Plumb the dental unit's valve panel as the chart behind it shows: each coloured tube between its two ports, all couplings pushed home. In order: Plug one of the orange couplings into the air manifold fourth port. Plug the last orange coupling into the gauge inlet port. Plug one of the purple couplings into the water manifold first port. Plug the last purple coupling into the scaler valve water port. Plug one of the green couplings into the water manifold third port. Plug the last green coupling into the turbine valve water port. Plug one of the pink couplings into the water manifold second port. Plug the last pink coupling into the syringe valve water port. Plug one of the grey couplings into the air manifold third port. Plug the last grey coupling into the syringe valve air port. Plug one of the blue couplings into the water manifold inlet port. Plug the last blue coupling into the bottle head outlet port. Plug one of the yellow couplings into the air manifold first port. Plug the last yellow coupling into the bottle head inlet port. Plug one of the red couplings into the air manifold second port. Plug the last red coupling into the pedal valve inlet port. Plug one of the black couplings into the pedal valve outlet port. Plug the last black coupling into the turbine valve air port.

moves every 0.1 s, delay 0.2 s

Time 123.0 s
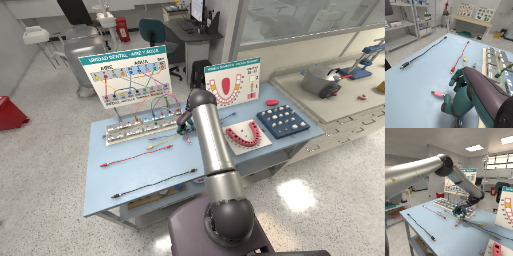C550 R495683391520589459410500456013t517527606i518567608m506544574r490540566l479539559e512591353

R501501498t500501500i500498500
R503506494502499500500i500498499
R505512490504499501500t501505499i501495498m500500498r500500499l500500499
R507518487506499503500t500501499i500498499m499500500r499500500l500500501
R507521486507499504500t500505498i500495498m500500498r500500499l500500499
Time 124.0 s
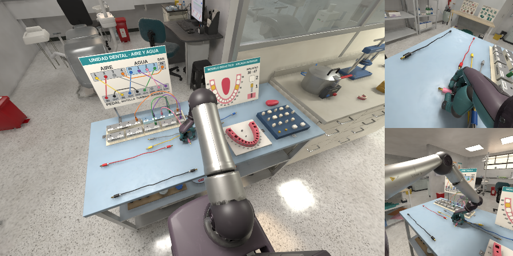C550 R498694385517593467411500454004t518533605i519560606m506543573r490540565l479539558e512589353

hold
Rt500500501
Rt500504501i501495500
hold
Rt500504500i501495500
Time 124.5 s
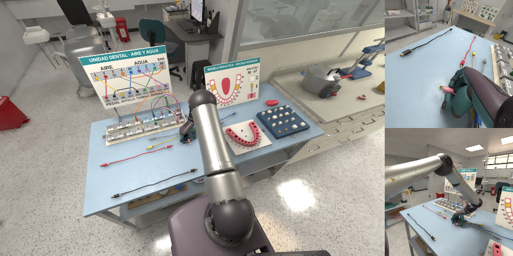C550 R498696385517593468411501455006t518532606i518562608m506543574r490540566l478539560e512590353

Rt500500499i500499499
Rt500504497i500495497m500500498r500500498l501500498
Rt501508495i501491495m500500497r500500497
Rt501506497i501494497m500500497l501500497
Rt500504499i501496499m500500497r500500497l501500497
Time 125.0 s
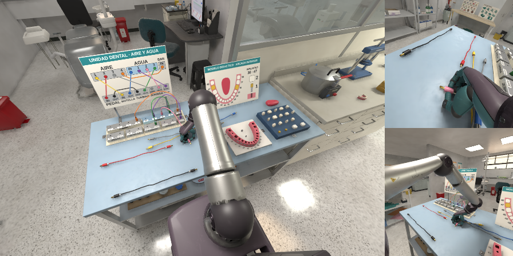C550 R498696385517593468411501455001t518534605i518558607m506543572r490540565l479539558e512590353

Rm500500497r500500497
Ri501496498m500500497r500500497l500500498
Rm500500497r500500497l500500498
hold
Rm500500497r500501497l500501498
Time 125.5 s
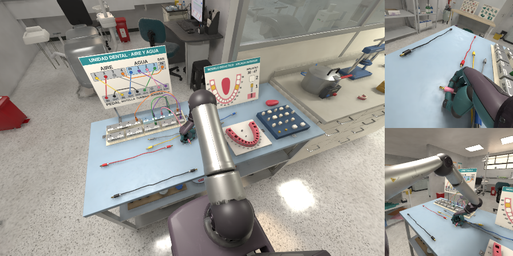C550 R498696385517593468411501455002t518534606i519558608m506544568r490540560l479539555e512590353

R500496499t501507497i501493497m500500497l500501498
R500489499t501508496i501492496e504492498
R498478500502500503500m500501498r499501499l500501499
R496468502505502507500t501509496i501492496l500501499
R493463504511504514500m500501499r500501499
R490464506516507521500
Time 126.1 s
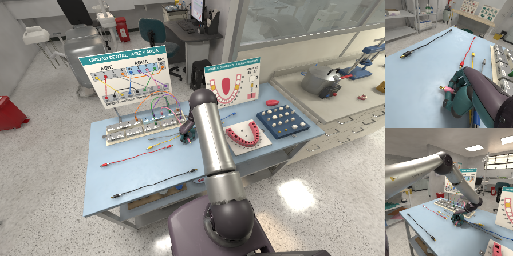C550 R497692385516594469411500454001t518534606i519558607m506544563r490541557l479541552e514585352

R486467508521510526500t501509496i502491496r500501499l500501499
R483470511525514528500t501511494i502489494r499501499
R478472515528517528500t501513493i502488493r499502499
R475476518530519525500t501512494
R472480522533520520500t502513494e536479485
